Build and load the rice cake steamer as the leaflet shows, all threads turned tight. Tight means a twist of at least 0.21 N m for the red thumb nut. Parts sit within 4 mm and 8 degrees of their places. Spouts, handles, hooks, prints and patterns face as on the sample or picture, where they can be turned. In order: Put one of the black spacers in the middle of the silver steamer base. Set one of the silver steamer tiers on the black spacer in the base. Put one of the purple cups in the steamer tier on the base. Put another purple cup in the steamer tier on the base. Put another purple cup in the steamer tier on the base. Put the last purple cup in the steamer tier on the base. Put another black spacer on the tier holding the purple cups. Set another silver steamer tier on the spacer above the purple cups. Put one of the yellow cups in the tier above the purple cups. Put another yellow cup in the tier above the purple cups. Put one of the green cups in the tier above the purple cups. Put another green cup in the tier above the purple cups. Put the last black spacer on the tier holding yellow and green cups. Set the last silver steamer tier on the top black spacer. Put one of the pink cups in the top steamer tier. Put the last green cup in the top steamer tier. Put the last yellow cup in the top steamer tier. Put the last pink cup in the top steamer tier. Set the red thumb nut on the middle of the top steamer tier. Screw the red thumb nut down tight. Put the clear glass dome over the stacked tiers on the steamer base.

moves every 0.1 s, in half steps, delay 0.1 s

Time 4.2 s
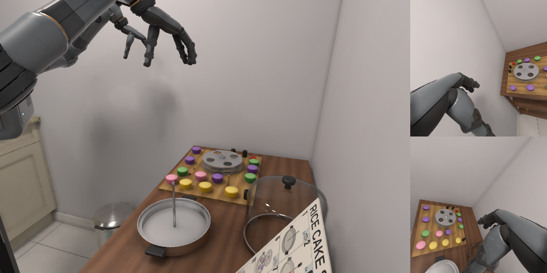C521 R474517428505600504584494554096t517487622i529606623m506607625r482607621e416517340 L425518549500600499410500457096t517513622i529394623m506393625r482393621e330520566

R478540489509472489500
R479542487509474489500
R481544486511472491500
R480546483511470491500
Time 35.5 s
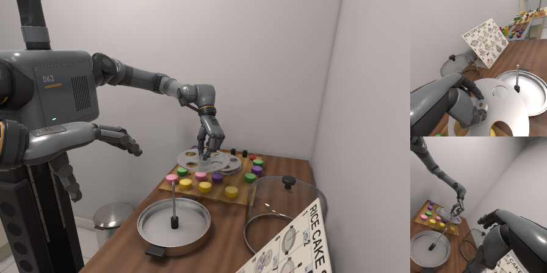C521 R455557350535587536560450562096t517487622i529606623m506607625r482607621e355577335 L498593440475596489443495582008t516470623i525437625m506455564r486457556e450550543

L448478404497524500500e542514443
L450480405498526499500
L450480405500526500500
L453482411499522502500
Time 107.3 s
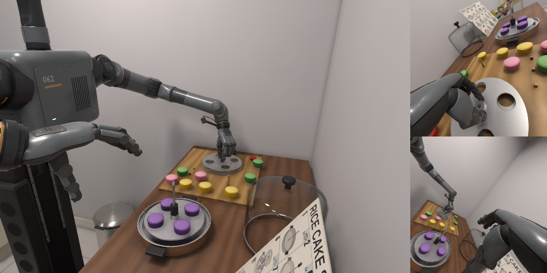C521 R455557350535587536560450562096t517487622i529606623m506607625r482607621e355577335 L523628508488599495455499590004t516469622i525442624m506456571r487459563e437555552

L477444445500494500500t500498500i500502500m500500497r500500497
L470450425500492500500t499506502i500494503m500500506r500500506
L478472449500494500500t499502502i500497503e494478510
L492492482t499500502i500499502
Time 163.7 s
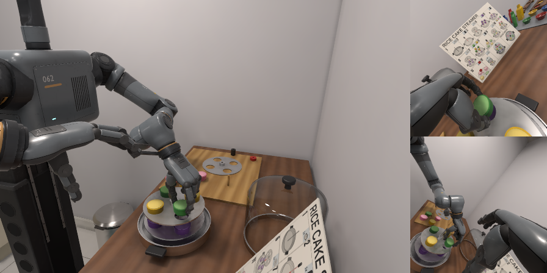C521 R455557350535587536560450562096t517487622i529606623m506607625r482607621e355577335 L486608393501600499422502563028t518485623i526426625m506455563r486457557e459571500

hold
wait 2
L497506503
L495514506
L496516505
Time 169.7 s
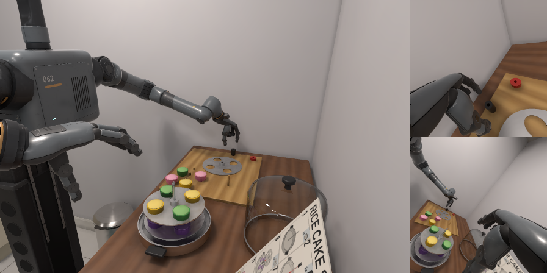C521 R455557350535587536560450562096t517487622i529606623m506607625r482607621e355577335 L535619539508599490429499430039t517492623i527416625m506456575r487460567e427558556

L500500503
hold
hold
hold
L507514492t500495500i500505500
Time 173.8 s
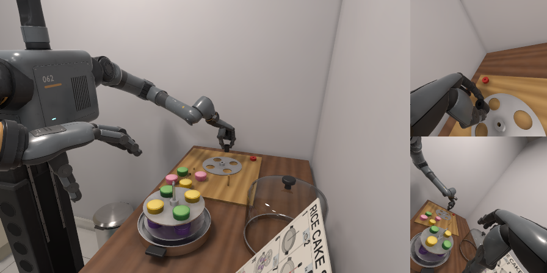C521 R455557350535587536560450562096t517487622i529606623m506607625r482607621e355577335 L526614511506599489413500451007t516470623i525437624m506456565r487459558e427558556

L459474408499528502500
L460472406499528502500
L460474406500526500500e519504487
L461474408500526500500
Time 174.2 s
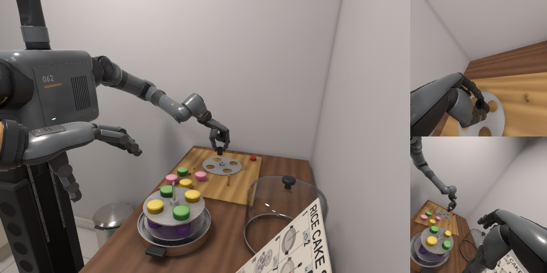C521 R455557350535587536560450562096t517487622i529606623m506607625r482607621e355577335 L516607487503599488404499473008t516470623i525437624m506455564r487458557e429559554

L461474408499528502500
L459474408499528502500
L459474408500528500500
L460474409500528500500e536512468
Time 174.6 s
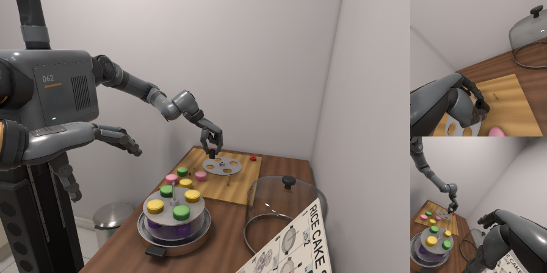C521 R455557350535587536560450562096t517487622i529606623m506607625r482607621e355577335 L507601467500599488400499493008t516470623i525437624m506455564r487458557e435563549

L461474408499526502500e540510463
L461472408499526502500
L459472408499528502500
L459474408499528502500
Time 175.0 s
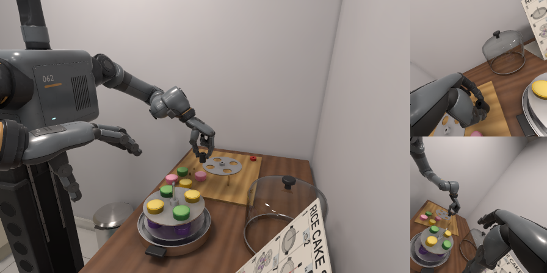C521 R455557350535587536560450563096t517487622i529606623m506607625r482607621e355577335 L498595447498599488401499514008t516470623i525437624m506455564r487458557e444566539

L461474408500528500500
L461472408500528500500
L461474408499526502500e543500436
L460474409499526502500
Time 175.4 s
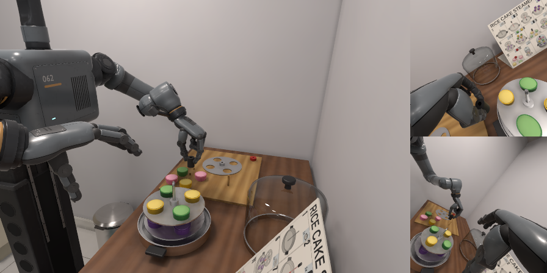C521 R455557350535587536560450562096t517487622i529606623m506607625r482607621e355577335 L488590426495599489406499535008t516470623i525437624m506455564r487458557e453567525

L462476416500526500500t504491497r500499499
L467482426500522500500
L477498448497514500500
L487516473497508500500
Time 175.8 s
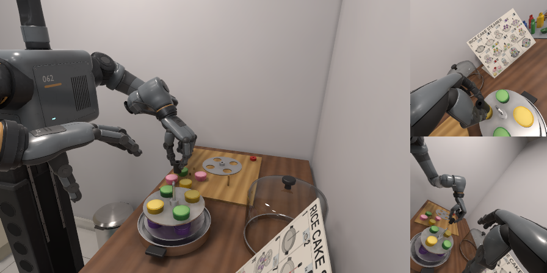C521 R455557350535587536560450562096t517487622i529606623m506607625r482607621e355577335 L480585409493599491414499551008t517470623i525437624m506455564r486457556e459567513

L497518492
L500512500500502500500
L500506500
hold
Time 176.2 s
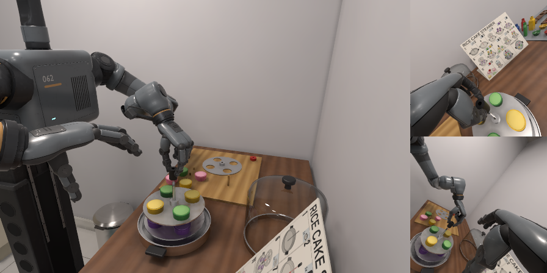C521 R455557350535587536560450562096t517487622i529606623m506607625r482607621e355577335 L479588407493599490415499553008t517471623i525437624m506455564r486457556e459568512

hold
L499500502
hold
hold
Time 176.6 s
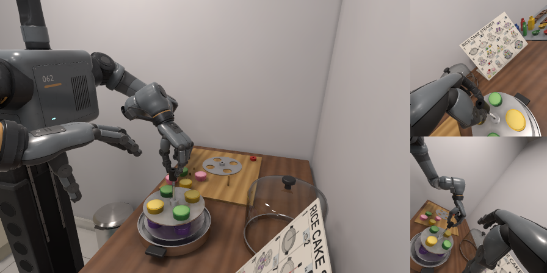C521 R455557350535586536560450562096t517487622i529606623m506607625r482607621e355577335 L479589406493599491415499553008t517471623i525437624m506455564r486457556e458568512

L500500500
hold
hold
L500504500498500499500
L500508503497500497500
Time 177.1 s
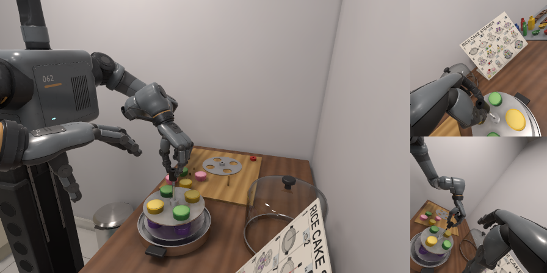C521 R455557350535586536560450562096t517487622i529606623m506607625r482607621e355577335 L479589406493599490415499553008t517471623i525437624m506455564r486457556e458568512

L499510504497500497500
L497512503498500496500
L499512502
L500512500t501491498
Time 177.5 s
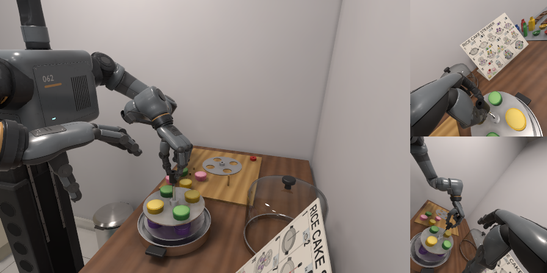C521 R455557350535587536560450562096t517487622i529606623m506607625r482607621e355577335 L479591407495599489415502553008t517471623i525437624m506455564r486457556e457569514

L502510501
L500508500
hold
hold
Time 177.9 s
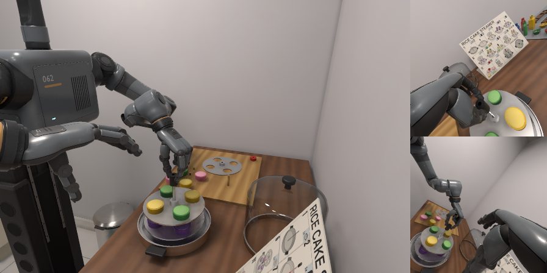C521 R455557350535587536560450562096t517487622i529606623m506607625r482607621e355577335 L479593407496599489415502553008t516471623i525437624m506455564r486457556e456570514

L499500502
hold
L500510500
L500528500
L500542500
L500550500
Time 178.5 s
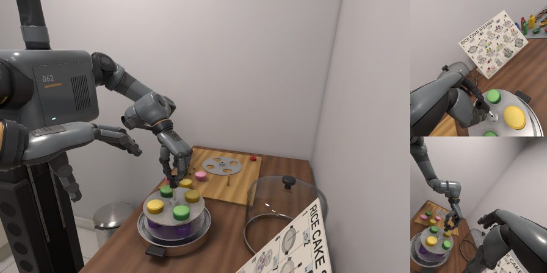C521 R455557350535587536560450562096t517487622i529606623m506607625r482607621e355577335 L479598407495599489415502553008t516471623i525437624m506455564r486457556e455572515

L500546500
L499534502
L500518500
hold
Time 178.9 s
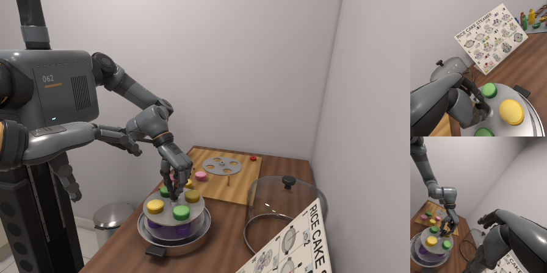C521 R455557350535587536560450562096t517487622i529606623m506607625r482607621e355577335 L479606407495599489415502553008t516471623i525437624m506455564r486457556e452575516

L499502502
hold
L500500500
Lt501495499i500505499
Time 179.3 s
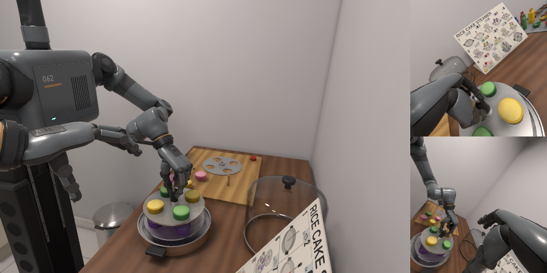C521 R455557350535587536560450562096t517487622i529606623m506607625r482607621e355577335 L479607407496599489415502553008t516471623i525437624m506455564r486457556e452575516

L500500500t500501500i500501500
L500502500i500499500
Lt500502500i500499500
Lt500502500i500498500
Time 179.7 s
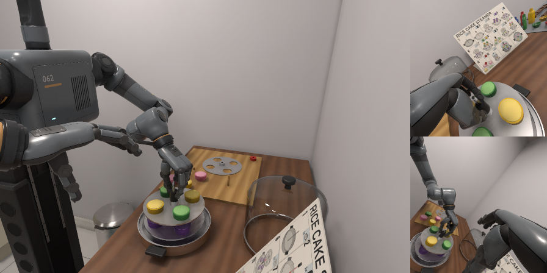C521 R455557350535587536560450562096t517487622i529606623m506607625r482607621e355577335 L479607407496599489415502553010t516472623i525436625m506455564r486457556e452575516

L499498502t500503500i500497500
L499486504t501507500i501493500m500501504r500502504
L502466510i501493500m500500506r500503506
L509452524500502500500m500500506r500502507
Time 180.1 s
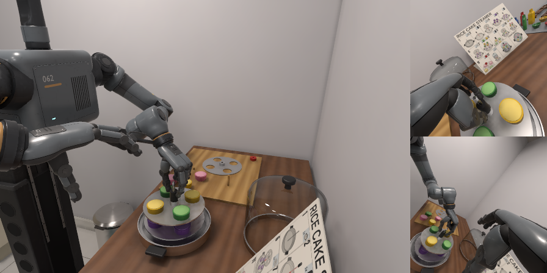C521 R455557350535587536560450562096t517487622i529606623m506607625r482607621e355577335 L479604408496599489415502553020t517479623i526429625m506456567r487459560e453574517

L520448544500504500500m500500506r500501506
L530464566503506500500i500499500m500501505
L537492583503508500500r500500502e484462579
L540514591501510498500m500500502r500500501
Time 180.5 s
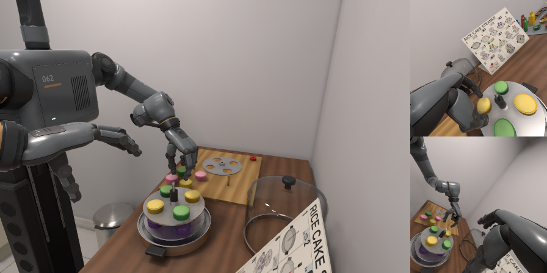C521 R455557350535586536560450562096t517487622i529606623m506607625r482607621e355577335 L485597421495599490418502557022t517480623i526427625m506456574r487460566e451567529

L539522592503510497500
L540524591504510498500
L541526589504510498500
L541526589503510497500
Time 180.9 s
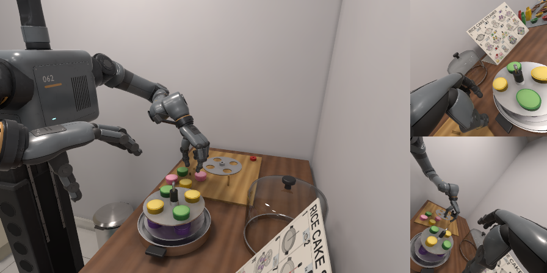C521 R455557350535586536560450562096t517487622i529606623m506607625r482607621e355577335 L493601439496600492422502562022t517480623i526427625m506456575r487460566e445561542

L538526590501510498500
L538526590503510500500
L540526591504510498500
L541524589503510497500
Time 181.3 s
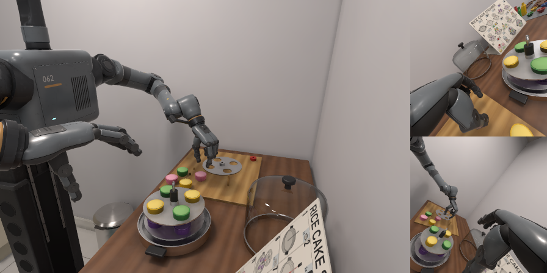C521 R455557350535586536560450562096t517487622i529606623m506607625r482607621e355577335 L504608461497600494428502569022t517480623i526427625m506456575r487460566e436548555

L540524591503508497500
L540526591503508497500
L540526591503510500500
L540526591503510500500
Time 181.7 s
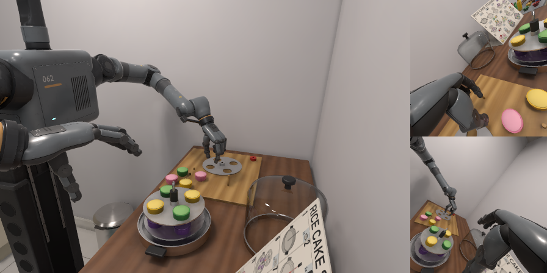C521 R455557350535586536560450562096t517487622i529606623m506607625r482607621e355577335 L513614481499600496433502574022t517480623i526427625m506456575r487460566e433540559

L541524589503510497500
L540524588503510497500
L538524587503510497500
L532522576503508497500
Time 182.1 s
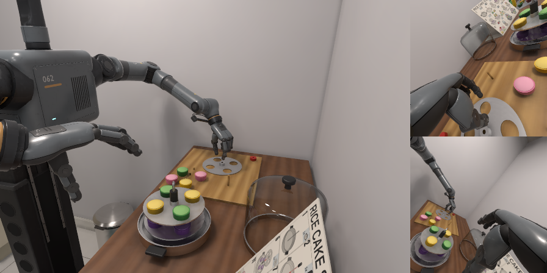C521 R455557350535586536560450562096t517487622i529606623m506607625r482607621e355577335 L522619501501600497438503579022t517480623i526427625m506456575r487460566e434539559

L522516557503506500500
L514510536503504500500
hold
L500502503
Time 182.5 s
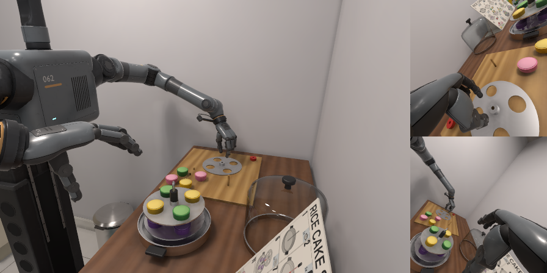C521 R455557350535587536560450562096t517487622i529606623m506607625r482607621e355577335 L526622510501600498440502580022t517480623i526427625m506456575r487460566e434541558

L500500500
hold
hold
L494514495e504500498
L489528488
